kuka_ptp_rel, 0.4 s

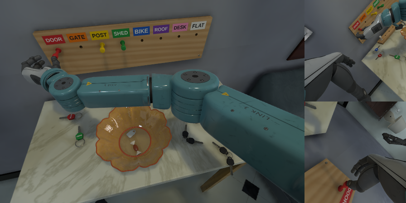R joints 86 -12 -89 66 -17 -41 3, 643 223 240, 100 1 -1, -1 100 -1, 24, tips 17 28 124, 24 67 125, 6 67 126. L joints 82 92 -54 122 86 -70 23, 449 400 242, 0 0 -100, -99 15 0, 96, tips 15 12 123, 21 -106 124, 4 -106 125. Torso joints 233. Base. Head -13 49. Camera 173 -17 504, 64 -14 -75, -22 -98 0

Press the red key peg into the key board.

R: PTP_REL {A1 0.09, A2 0.65, A3 -0.62, A4 2.99, A5 0.46, A6 -2.41, A7 -0.25}
R: GRIP(28.8)
R: SET_thumb({thumb_x -0.9, thumb_y -1.2, thumb_z 0.1})
L: PTP_REL {A1 0.05, A2 0.38, A3 0.03, A4 0.36, A5 0.16, A6 0.13, A7 0.06}
